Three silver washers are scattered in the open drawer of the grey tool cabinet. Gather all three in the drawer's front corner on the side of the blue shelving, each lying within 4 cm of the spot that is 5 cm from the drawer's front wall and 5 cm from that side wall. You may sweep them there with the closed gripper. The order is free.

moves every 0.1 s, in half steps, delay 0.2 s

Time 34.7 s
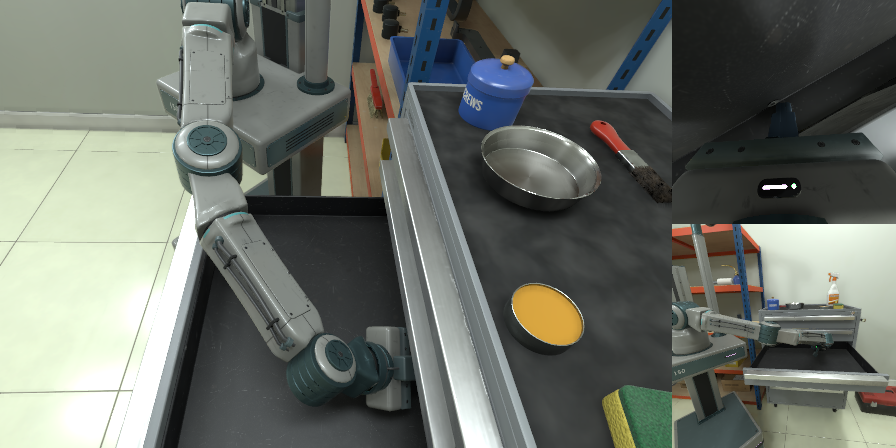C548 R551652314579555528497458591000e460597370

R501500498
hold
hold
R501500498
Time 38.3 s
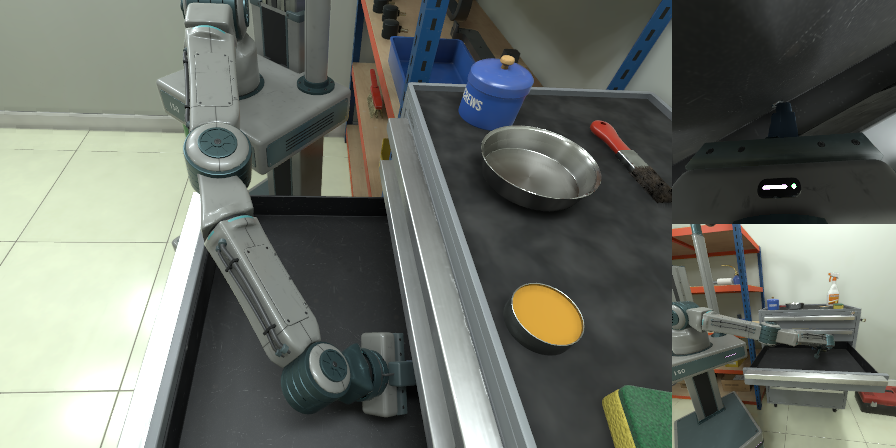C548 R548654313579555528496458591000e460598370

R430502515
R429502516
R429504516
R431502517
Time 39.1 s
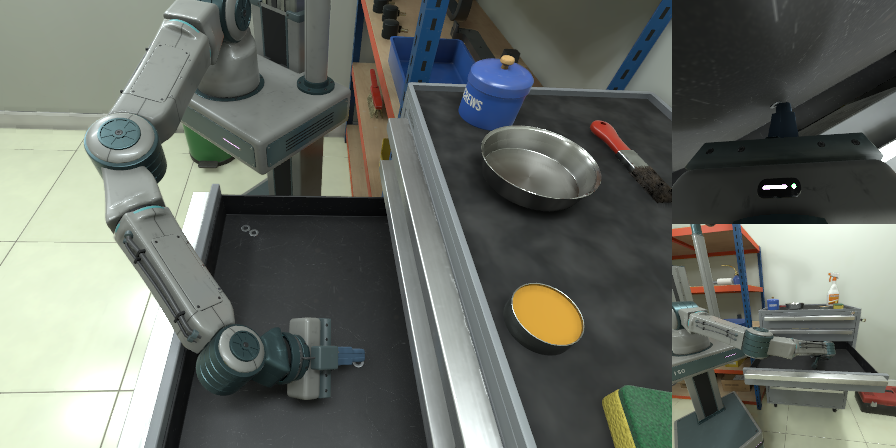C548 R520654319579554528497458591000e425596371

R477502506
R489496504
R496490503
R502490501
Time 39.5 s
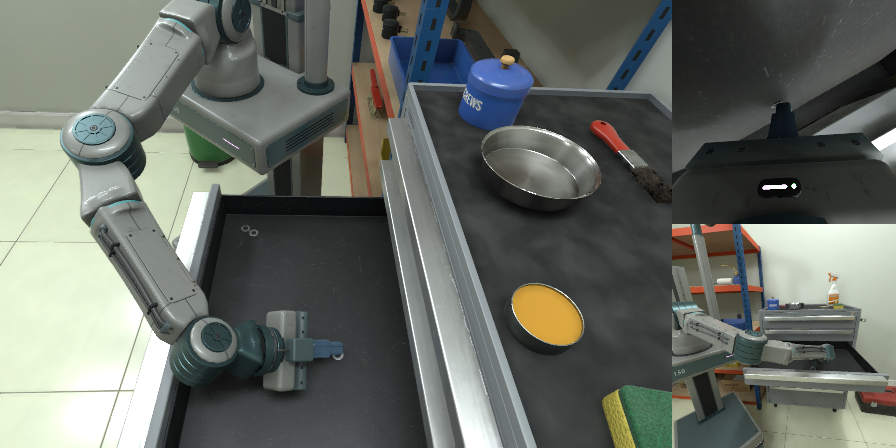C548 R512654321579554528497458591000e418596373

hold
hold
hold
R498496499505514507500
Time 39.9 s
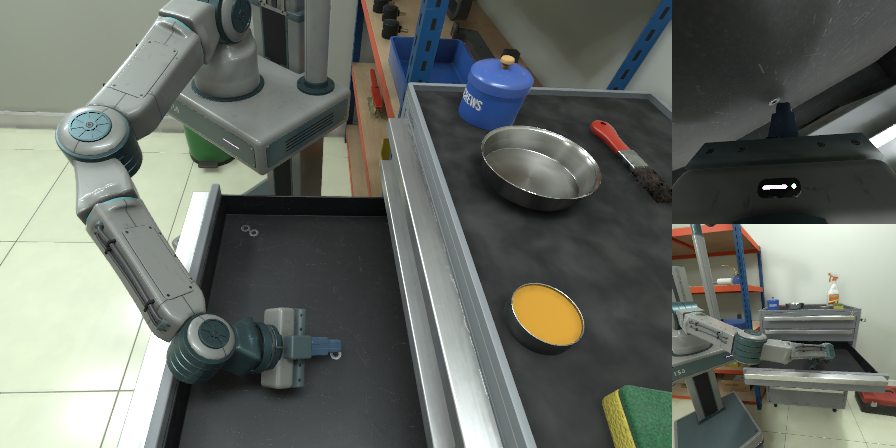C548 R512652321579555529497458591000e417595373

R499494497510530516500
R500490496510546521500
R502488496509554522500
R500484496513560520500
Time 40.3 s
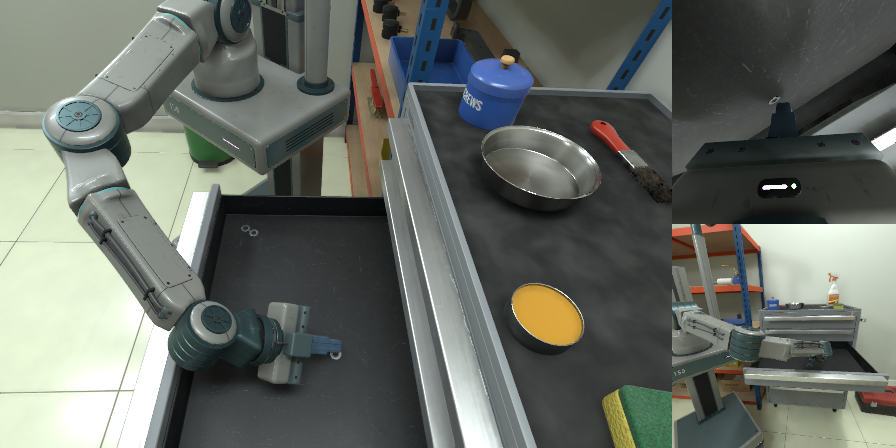C548 R512652321578560520513454588000e414591373

R501484494514564516500
R503486490517564511500
R506488487518564504500
R506496487518566500500
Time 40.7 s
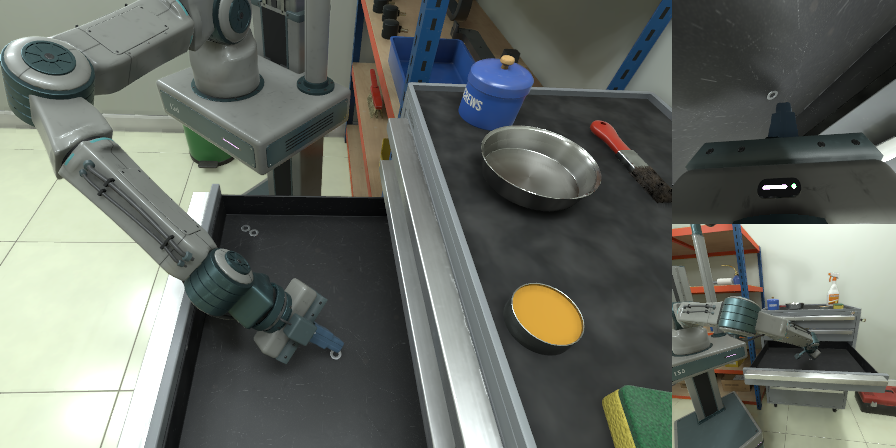C548 R512649320571570492556451567000e409570374

R506504487520566496500
R506510487523568494500
R505512489524568492500
R504514491529568490500
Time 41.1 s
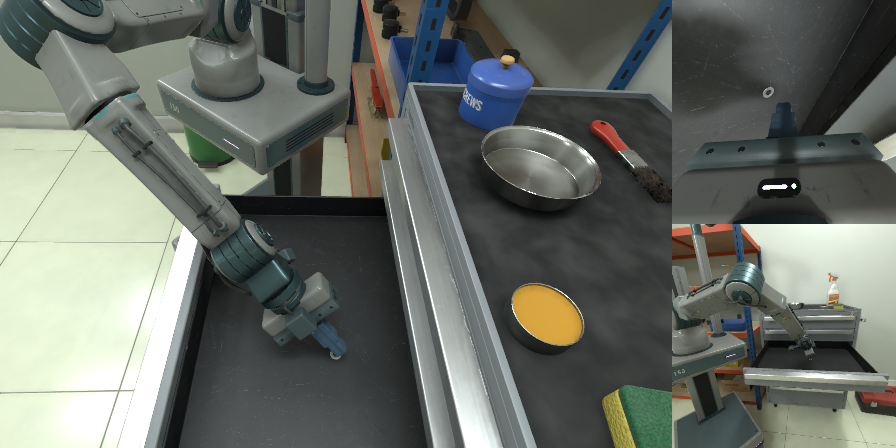C548 R513649317562572470578443525000e422549373

R504516493532570489500
R502516492531570491500
R503512495527568491500
R500508496522560491500
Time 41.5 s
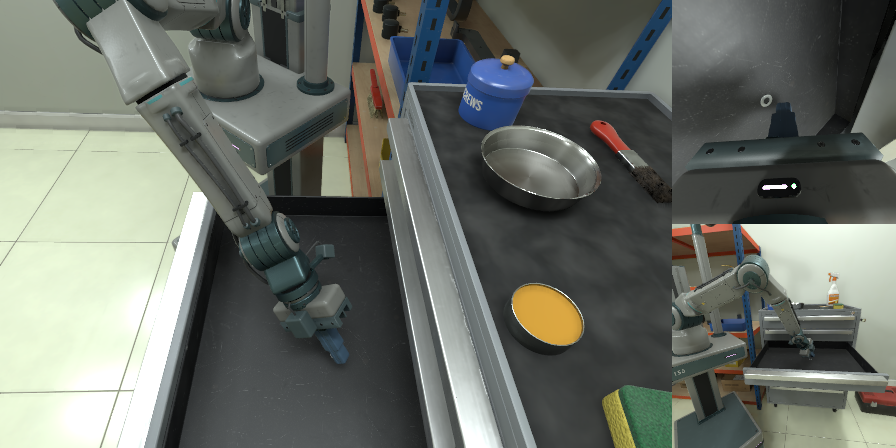C548 R514653315548577458573438471000e440539373

R501508498520548492500
R501508498512528495500
R500512500
R497510501
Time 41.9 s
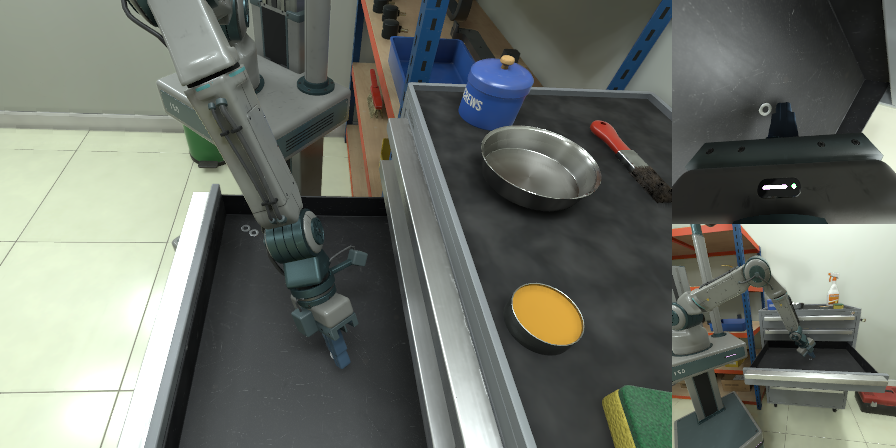C548 R514655314535581453550442436000e457534375

hold
hold
R502498505500498500500
R505496509500496500500
R504498506
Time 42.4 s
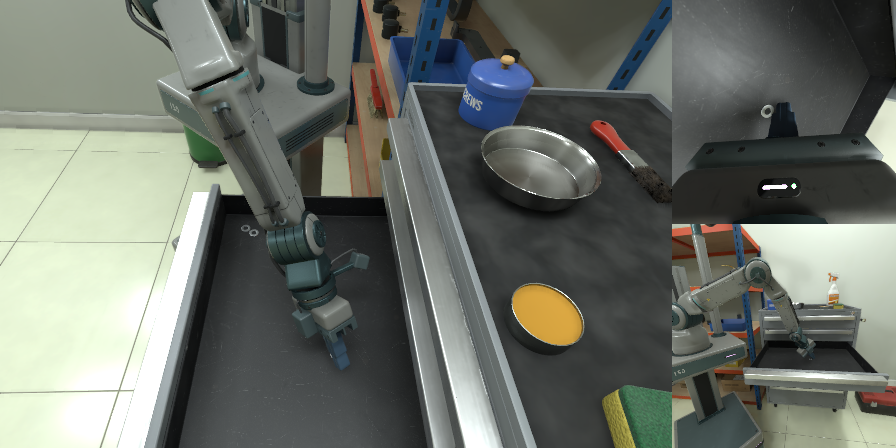C548 R514656314535581453548442435000e458535375

R502502501
R500504500
hold
hold
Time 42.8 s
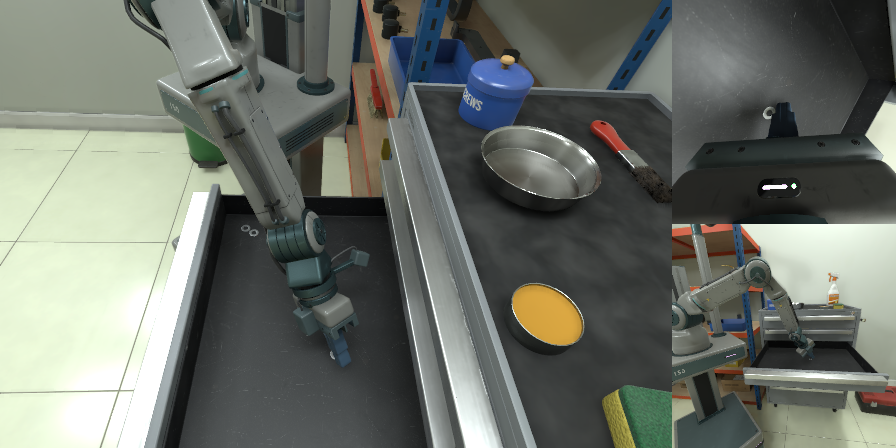C548 R514656315536581454549442435000e457535375

R500500500504500502500
R499502502509500509500
R499502502515500514500
R497504505521500517500
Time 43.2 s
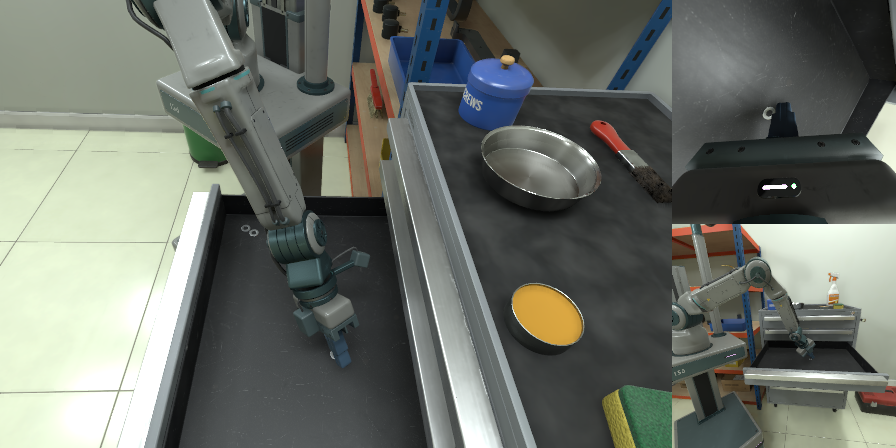C548 R514656315535583455550444434000e458535375

R496504507522500515500
R491504513520500514500
R486504520516500512500
R476504530511500510500
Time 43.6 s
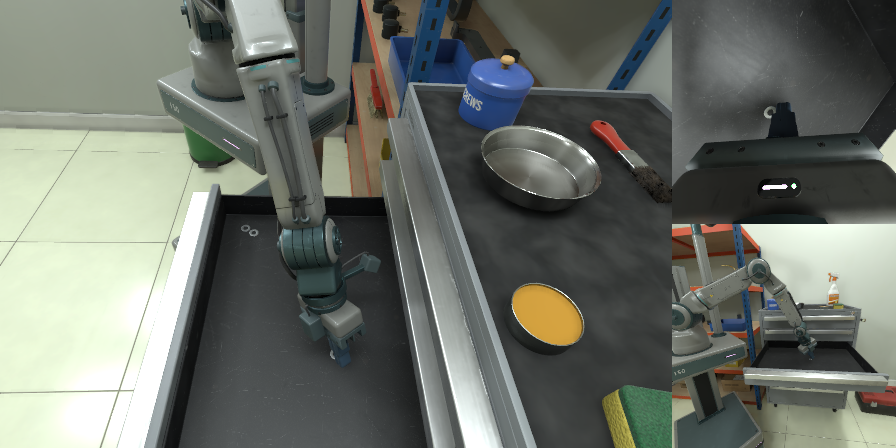C548 R514656316525591468556460427000e475532381

R467504539
R456504552
R451502558
R449502562
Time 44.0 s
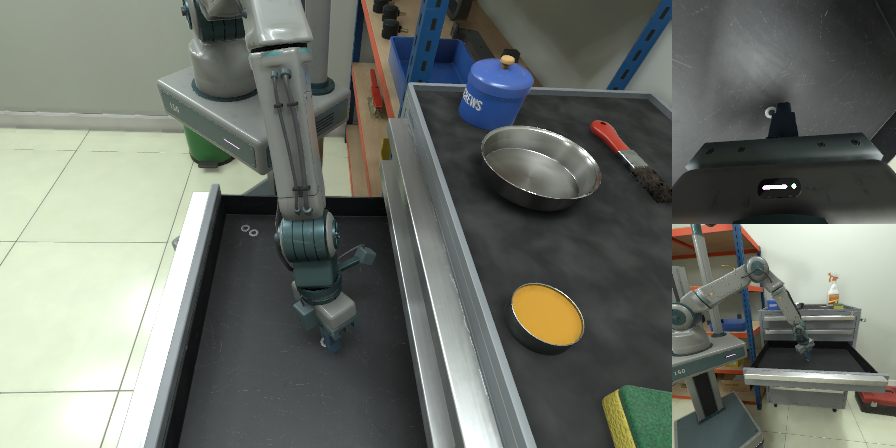C548 R509657323520594474557467425000e480529384

R448502564
R448502564
R450502565
R451502563
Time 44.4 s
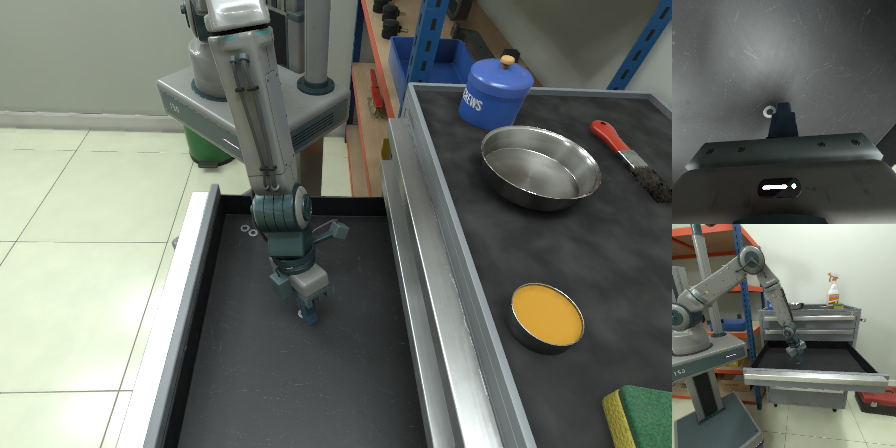C548 R498656336520594474558467425000e468522384

R449502562
R449502562
R451502563
R452502561
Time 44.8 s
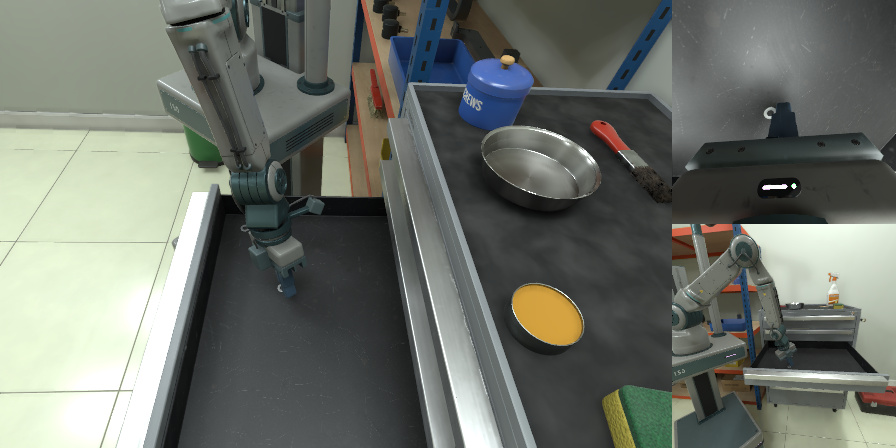C548 R488656350520594474557467425000e455519384

R451502558503500504500
R451502558508500506500
R453504559514500512500
R458504553519500516500
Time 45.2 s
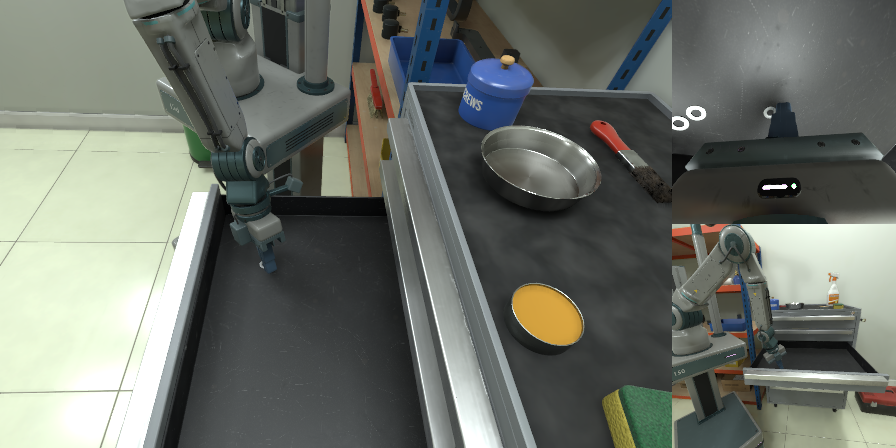C548 R478656363519595475558469425000e444516385

R465504548522500518500
R470504539524500519500
R473502531524500519500
R481502524518500513500
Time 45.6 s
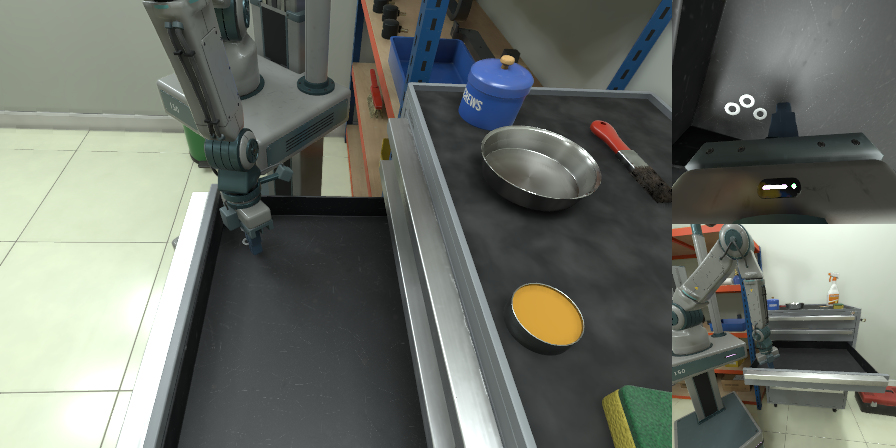C548 R470657374509599489561486422000e450512389

R488502514509500509500
R493500505
hold
hold
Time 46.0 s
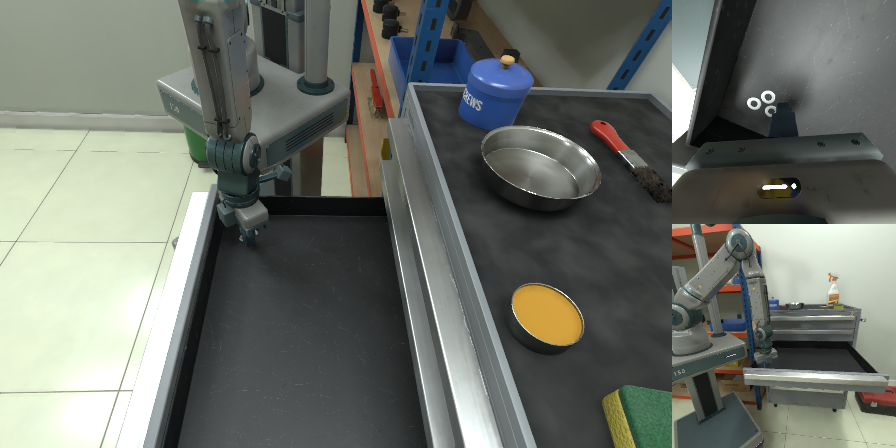C548 R466657379500600500561500421000e464511392

R505484489494500499500
R512468479486500497500
R516448468479500494500
R516436454470500492540
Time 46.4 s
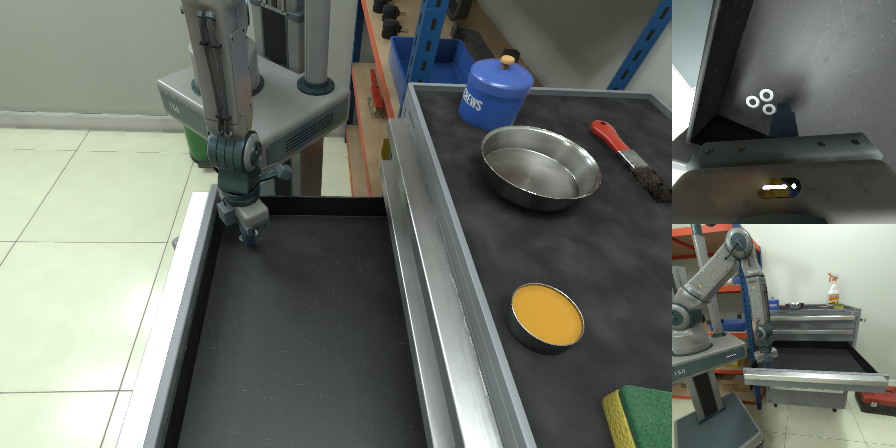C548 R467655377500600497561497421000e465510393

R515428443466500492540
R514426436464500491540
R511430434464500491540
R508436435464500491540
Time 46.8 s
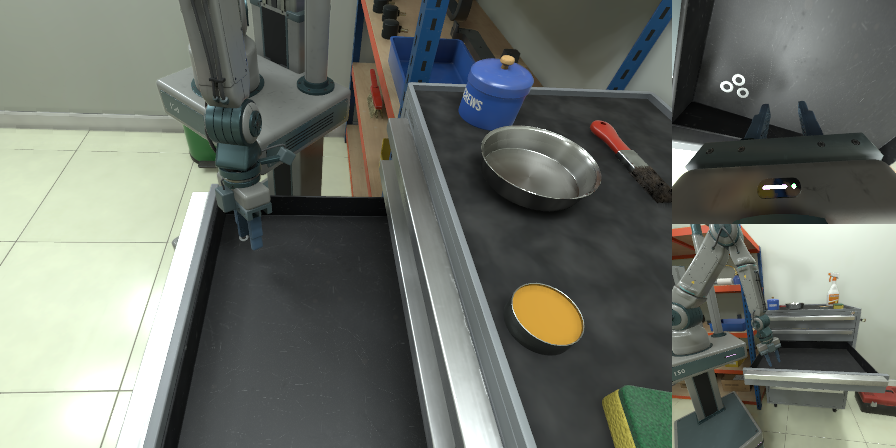C548 R470641367505597475560477424054e458501401

R507448445469500491530
R504462460475500492500
R502480479484500496500
hold
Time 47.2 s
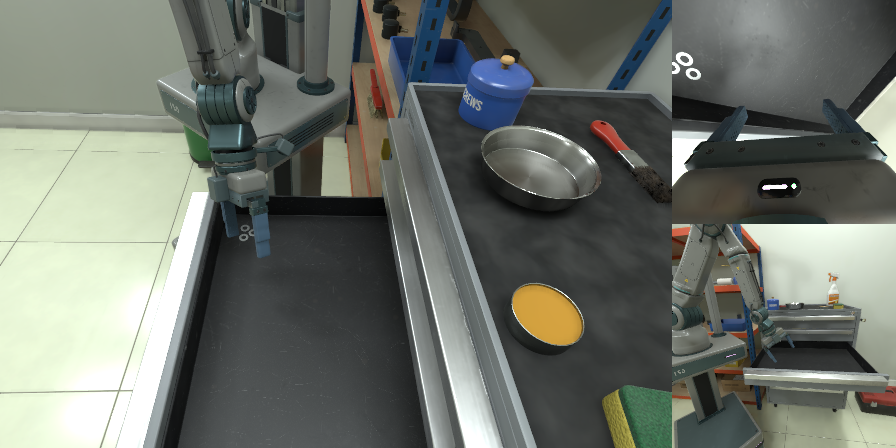C548 R471629354511587453558456432110e449495408

hold
hold
hold
hold
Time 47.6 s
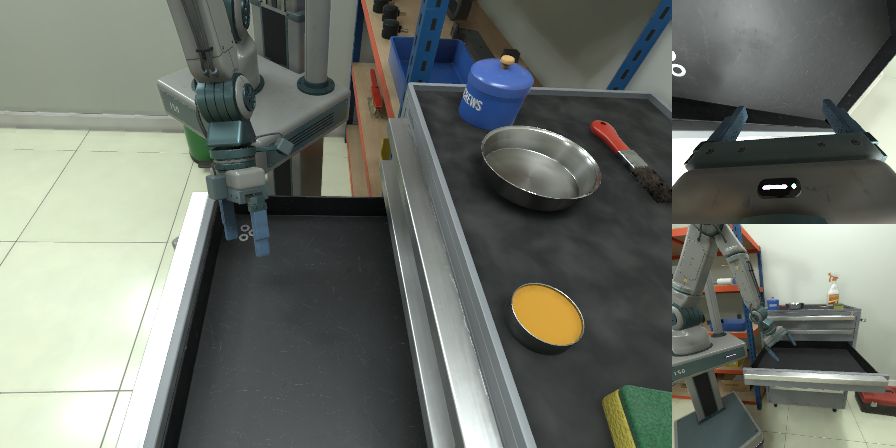C548 R472627352512585448558452434110e447495408

hold
hold
hold
hold
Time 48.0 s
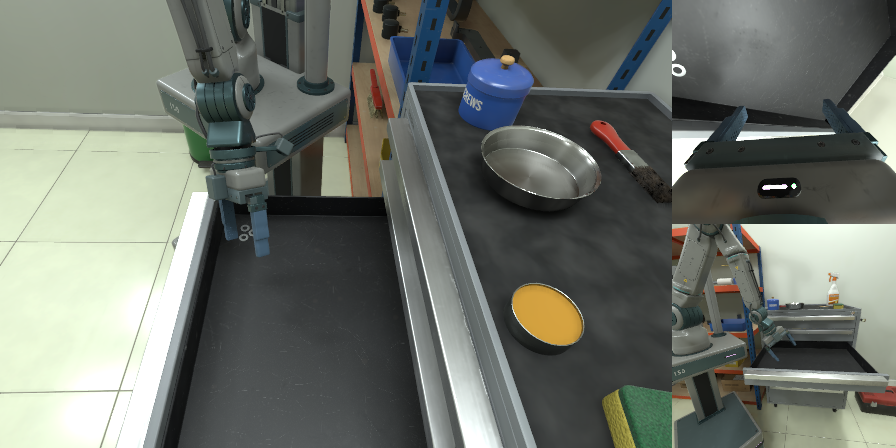C548 R472627352512585448558452434110e447495408

hold
hold
hold
hold
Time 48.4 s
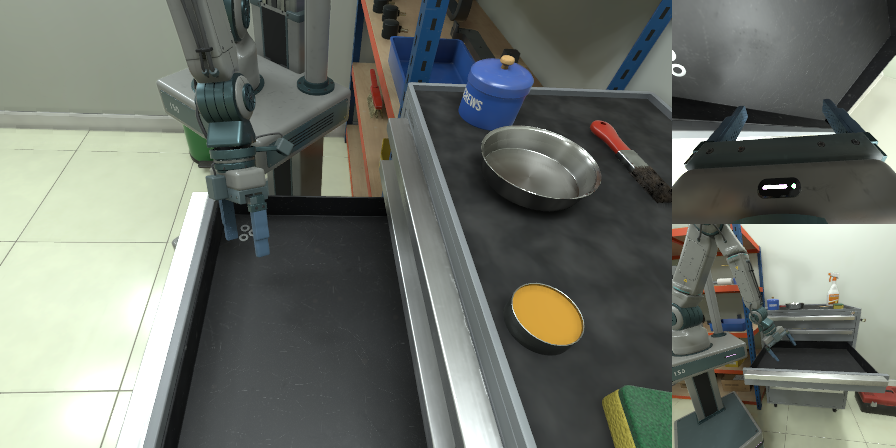C548 R472627352512585448558452434110e447495408

done
